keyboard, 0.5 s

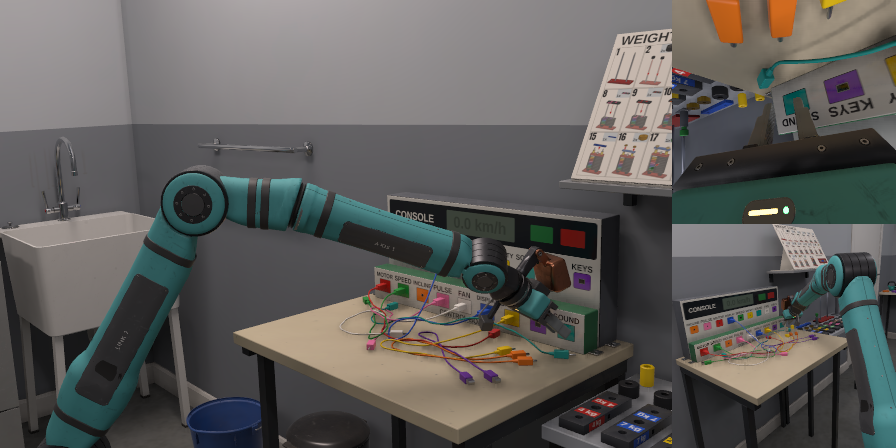R 424 474 1359, 70 67 24, -32 -1 95, 27. Camera 531, -1 18 98, 100 4 0

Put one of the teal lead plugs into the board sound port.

> a7 r1 s7 e17
